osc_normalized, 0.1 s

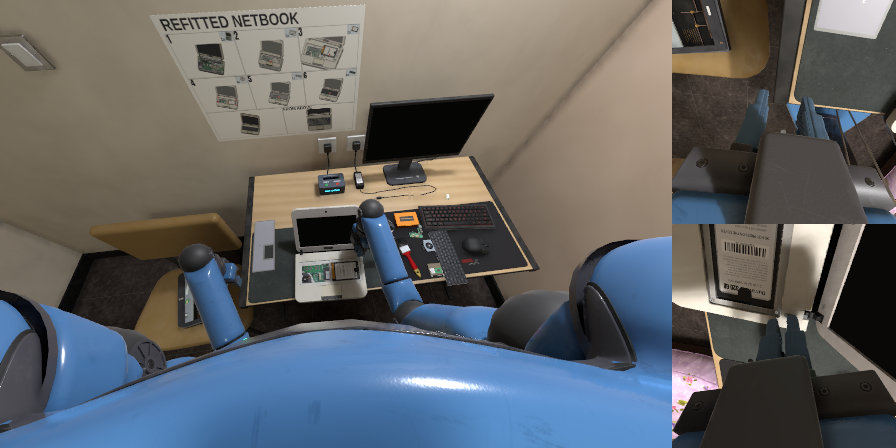R 425 -124 814, -17 8 -98, 94 33 -14, 9. L 330 325 855, 0 0 -100, -1 -100 0, 34. Base. Head -5 60. Camera 96 -5 1614, 49 -4 -87, -8 -100 0

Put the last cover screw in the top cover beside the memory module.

[0.058, -0.146, 0.000, 0.027, 0.020, 0.056, 0.80, 0.000, 0.000, 0.000, 0.000, 0.000, 0.000, 0.27, 0.000, 0.000, 0.000, 0.000, 0.000]
